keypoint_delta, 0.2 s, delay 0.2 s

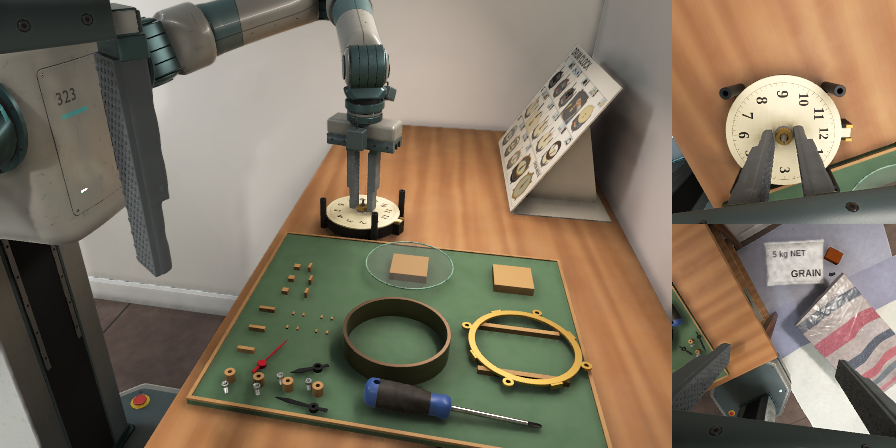R -157 159 215, 0 100 0, -74 0 -68, 128. L 50 461 930, 0 100 0, 91 0 -42, 25. Base. Camera 508, 0 48 88, 100 0 0

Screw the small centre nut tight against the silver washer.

R500500500 L500500499477500511522499490 B500500500
